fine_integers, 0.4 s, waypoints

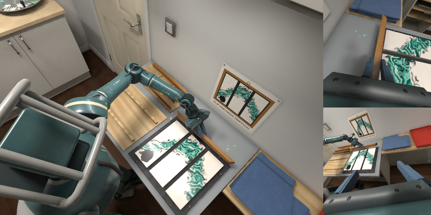R 323 -359 306, 57 67 -48, 71 -69 -12, 110. L 556 196 81, 36 -55 -75, -84 -54 -1, 19. Base. Camera 284 -185 958, 8 55 -83, 99 -15 -1
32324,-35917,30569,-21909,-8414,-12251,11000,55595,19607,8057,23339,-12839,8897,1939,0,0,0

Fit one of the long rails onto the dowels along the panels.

32276,-35904,30596,-21903,-8420,-12258,11000,55600,19540,6194,23207,-12998,8920,29,-1,5,1
